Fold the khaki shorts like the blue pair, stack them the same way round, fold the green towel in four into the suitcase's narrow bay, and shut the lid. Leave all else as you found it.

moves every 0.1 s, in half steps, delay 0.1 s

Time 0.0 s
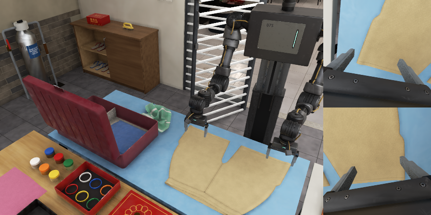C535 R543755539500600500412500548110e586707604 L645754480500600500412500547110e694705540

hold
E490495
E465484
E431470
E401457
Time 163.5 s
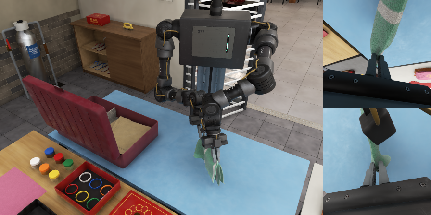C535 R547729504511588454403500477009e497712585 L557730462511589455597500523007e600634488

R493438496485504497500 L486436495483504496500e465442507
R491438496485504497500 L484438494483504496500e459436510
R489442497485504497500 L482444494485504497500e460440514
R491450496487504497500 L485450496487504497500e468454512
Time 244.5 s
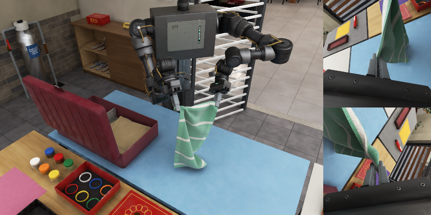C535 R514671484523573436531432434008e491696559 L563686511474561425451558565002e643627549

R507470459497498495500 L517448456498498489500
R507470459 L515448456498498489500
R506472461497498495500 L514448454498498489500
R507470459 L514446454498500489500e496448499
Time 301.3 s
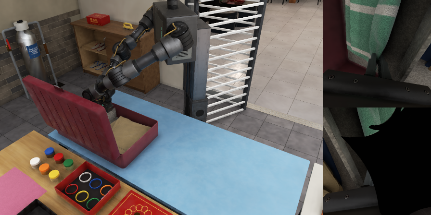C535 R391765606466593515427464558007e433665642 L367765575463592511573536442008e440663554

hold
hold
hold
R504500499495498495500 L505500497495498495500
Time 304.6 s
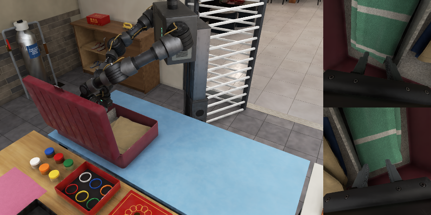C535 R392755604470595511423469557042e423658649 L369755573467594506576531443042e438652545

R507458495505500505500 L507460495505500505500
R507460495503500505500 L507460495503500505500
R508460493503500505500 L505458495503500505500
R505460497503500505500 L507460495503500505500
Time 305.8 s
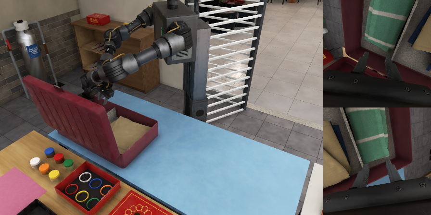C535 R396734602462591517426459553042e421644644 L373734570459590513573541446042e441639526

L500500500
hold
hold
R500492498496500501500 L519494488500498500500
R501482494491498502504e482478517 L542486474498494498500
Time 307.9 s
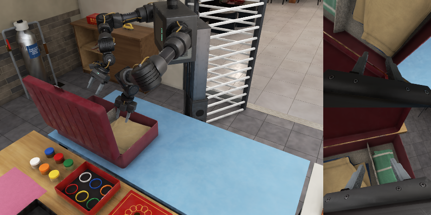C535 R391697577448577464425478563065e409622657 L446720531470595496592527473045e487626482

R490444453478494507500 L595498457497488493500
R486442452476496507505 L595500457497486493500
R485442448476496507500 L595504459497486493500
R484438441476494509504 L594504461497488493500
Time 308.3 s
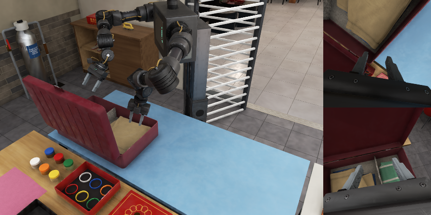C535 R389686568446569452424484563074e409619658 L463720523474596492595524481045e505626477

R482436435474494509500 L598506462497488493500
R482436431474494509505e504486491 L600506463497486495500
R479436426474494509500e508488483 L599508466497486495500
R478434423474494509505e511488478 L599510466499486494500
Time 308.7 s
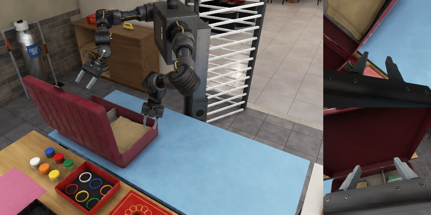C535 R385674554444556439422490562083e410616656 L482721515479597488597520489045e528626475

R476432421474494509500 L601512469499488494500
R475430419474494509504 L601512469497488495500
R478438423476494509500 L592512473497488495500
R480444432478496507500 L581512477499490496500e587470531
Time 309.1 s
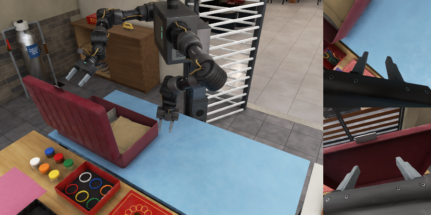C535 R380660538444541428420497560092e413616650 L503724509484598485599516498045e554622480

R483458447485496505500 L561508483499492496500
R488470463489496504500 L543506489498494498500
R494486480493498503500 L519502496
R497496495e503498495 L506502499
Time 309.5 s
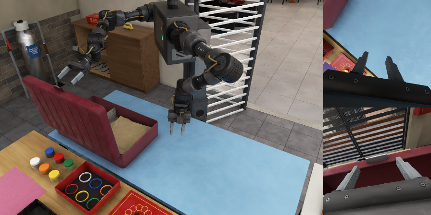C535 R377652528444531423419500558092e416617645 L514726506487598483599514503045e563618483

Re501494496 L500500500
hold
hold
R495504493
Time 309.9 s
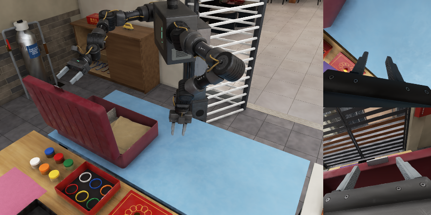C535 R377652528444531423419500559092e416616645 L515726506487598483599514503045e563618483

R489508485
R481514475
R476518470
R479516467
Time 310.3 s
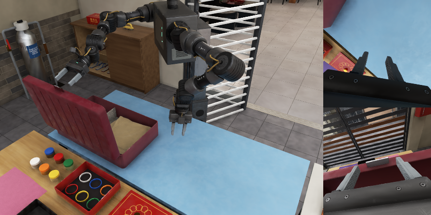C535 R373654523445531423419500558092e420619639 L514726506487598483599514503045e563618483

R484512472e527548471
R492506482500498502500e516566483
R493508496e507568495
R493502503500500500500e504536499
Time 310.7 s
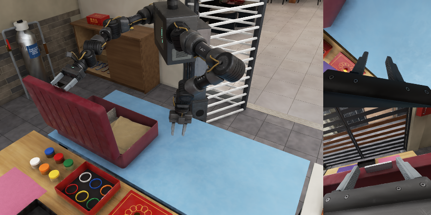C535 R371656519445531422418500558092e424630635 L515726505487598483599514503045e564618483

Re502516498
hold
hold
hold
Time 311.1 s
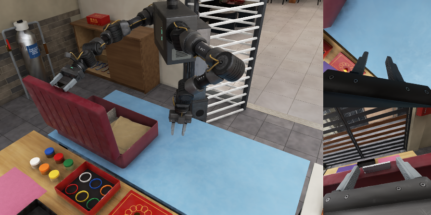C535 R371657519445531423419500558092e425632635 L514726506487598483599514503045e563618483

R500500502500500500493
hold
hold
R500498500500500502495
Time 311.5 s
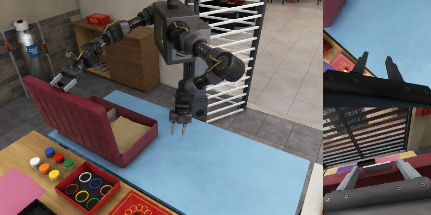C535 R370657519445531423419500558085e424632635 L514726506487598483599514503045e563618483

hold
R502500500500500500500
hold
R500500502
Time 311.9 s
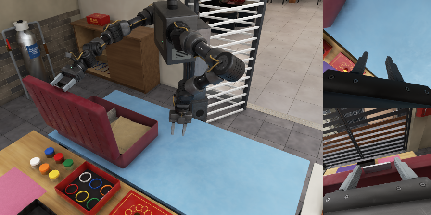C535 R371657519445531423419500558083e424632635 L515726506487598483599514503045e563618483

hold
hold
hold
R500500498495500503500
R498500498490500506497
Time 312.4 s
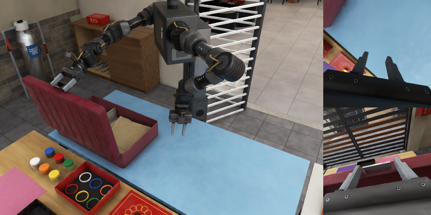C535 R370656519445530422419500558083e424633635 L514726506487598483599514503045e563618483

R498500500488500508500
R498498500486500509500
R498500500486500509500
R498500498488500508500
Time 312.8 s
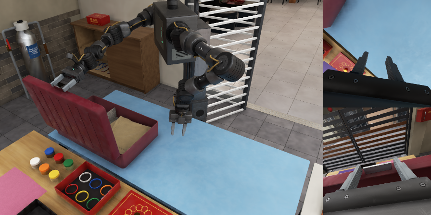C535 R370657518443521420419500558080e424637636 L514726506487598483599514503045e563618483

R498498500493502505500
hold
R500498500500500502500
hold
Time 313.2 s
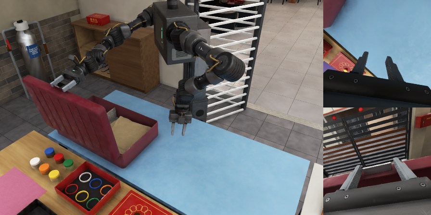C535 R370656518442516420419500559080e425639636 L514726506487598483599514503045e563618483

hold
R502500502500500500493
hold
R500500500
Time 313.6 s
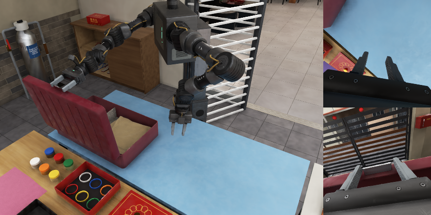C535 R370656518442516420419500558073e425639636 L514726506487598483599514503045e563618483

R498500500500500500493
hold
R500500502500500500493
hold
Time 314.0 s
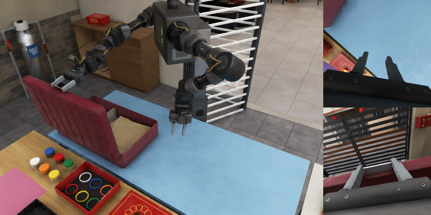C535 R370656518442516420419500558070e425639636 L515726506487598483599514503045e563618483

hold
R500500502500500500504
hold
hold
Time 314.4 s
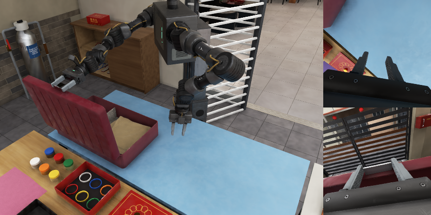C535 R370656518442516420419500558070e425639636 L515726506487598483599514503045e563618483

hold
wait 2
R504498509
R509496516
R515496526
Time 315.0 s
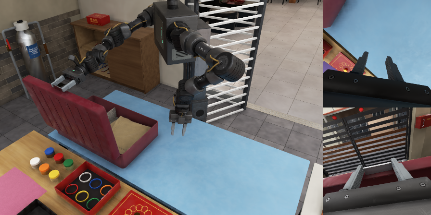C535 R371656519442515420419500558070e423639638 L514726505487598483599514503045e563618483

R518494531
R521494535 L502498502
R521496533
R521496533
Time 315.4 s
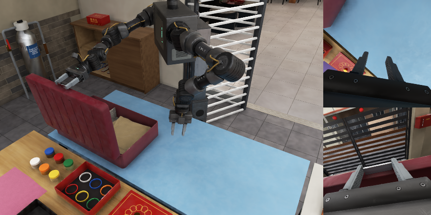C535 R375655524443516420419500558070e418641646 L515726506487598483599514503045e564618483

R519496533
R521498533
R521498533
R520500531e484496527
